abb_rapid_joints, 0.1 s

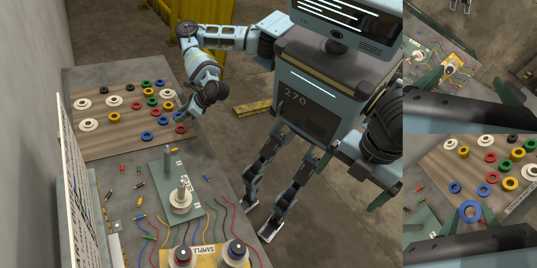R joints 100 62 -97 134 -137 107 126, 418 -354 940, 38 -52 -77, -81 -59 -1, 48. L joints 140 39 -87 78 -71 115 -136, 507 268 1259, 0 0 -100, 0 100 0, 110. Torso joints 452. Base. Camera 985 259 1755, -51 -44 -74, -72 69 9
T_ROB_R: MoveAbsJ [100.1,61.7,-96.6,134.5,-137.0,106.5,125.9], vmax, fine, tool0;
T_ROB_R: g_MoveTo 48.2;
T_ROB_L: MoveAbsJ [140.4,38.9,-86.7,77.8,-70.8,115.4,-136.0], vmax, fine, tool0;
T_ROB_L: g_MoveTo 110.0;
Set_torso [451.6];
Set_base [0.0,0.0,0.0];

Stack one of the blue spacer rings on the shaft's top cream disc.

T_ROB_R: MoveAbsJ [103.0,58.6,-94.5,134.3,-135.7,104.8,118.1], vmax, fine, tool0;
T_ROB_R: g_MoveTo 38.6;
T_ROB_L: MoveAbsJ [140.5,38.9,-86.6,77.9,-70.8,115.4,-136.0], vmax, fine, tool0;
